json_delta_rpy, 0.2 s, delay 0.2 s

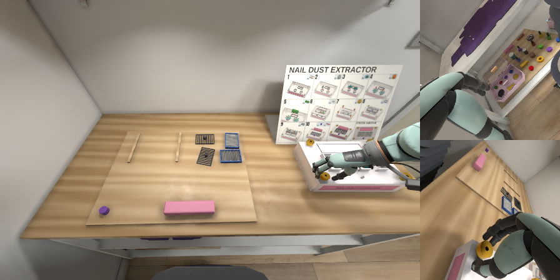R 406 -352 882, 0 0 -100, 30 95 0, 33, tips 13 16 105, 21 62 106, 5 62 106. L 70 331 469, 0 0 -100, -100 0 0, 81, tips 13 10 103, 18 -89 104, 3 -89 105. Base. Head 0 38. Camera 173 -1 1311, 66 0 -75, 0 -100 0

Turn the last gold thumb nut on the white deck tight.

{"right": {"position": {"x": -0.1, "y": -0.1, "z": 0.4}, "rotation": {"roll": -0.1, "pitch": 0.0, "yaw": 21.4}}, "left": {"position": {"x": 0.3, "y": -0.1, "z": 0.0}}}
